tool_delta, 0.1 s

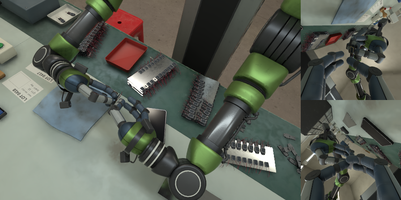R -55 470 293, 90 22 -38, 9 75 66, 0, tips 0 -11 130, 12 -1 127, -12 11 132. L -35 452 281, -40 23 89, -79 -58 -20, 6, tips 0 -1 141, 12 -25 146, -12 -25 147. Camera 621, 7 84 54, 100 -9 0

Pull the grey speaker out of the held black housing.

R500500500t500510494i500499499m500484489 L500499501491494493499t500500500i500501500m500500500
